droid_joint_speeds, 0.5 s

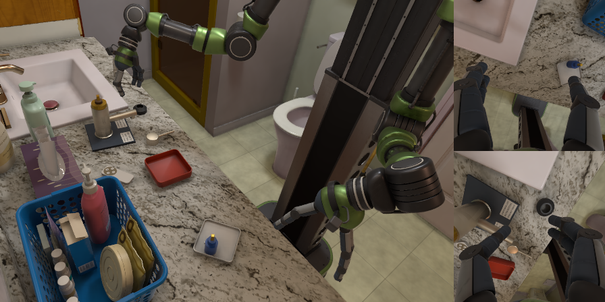R joints 43 15 85 36 -85 111, 487 -520 133, -2 -1 -100, -89 -45 2, 61, tips 0 -40 145, 12 38 146, -12 38 146. L joints 26 -5 118 49 -100 87, 479 299 215, 34 0 -94, 24 -97 9, 126, tips 0 75 145, 12 -74 147, -12 -74 147. Torso joints 831. Base. Camera 885 431 776, -52 -53 -67, -78 61 13

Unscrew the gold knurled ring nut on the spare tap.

[-0.30, 0.14, 0.14, -0.42, 0.23, 0.95, 0.51, 0.000, 0.000, 0.000, 0.000, 0.000, 0.000, 0.000, 0.000, 0.000, 0.00, 0.00, 0.00, 0.00, 0.00, 0.00, 0.00, 0.000, 0.000, 0.000, 0.000, 0.000, 0.000, 0.000, 0.000, 0.000, 0.000, 0.000, 0.000, 0.000]
